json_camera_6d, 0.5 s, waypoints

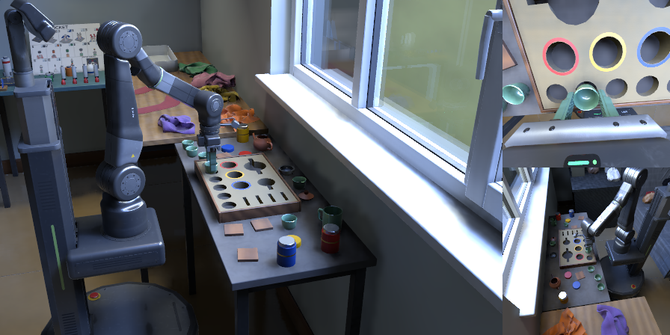R -139 -10 1890, 0 91 42, 27 40 -88, 45. Base. Camera 1584, 0 -91 -42
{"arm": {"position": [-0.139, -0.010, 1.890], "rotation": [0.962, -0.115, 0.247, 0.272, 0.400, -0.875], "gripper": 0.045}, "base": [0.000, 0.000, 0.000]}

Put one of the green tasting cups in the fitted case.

{"arm": {"position": [-0.139, 0.000, 1.894], "rotation": [0.961, -0.116, 0.253, 0.278, 0.401, -0.873], "gripper": 0.060}, "base": [0.000, 0.000, 0.000]}
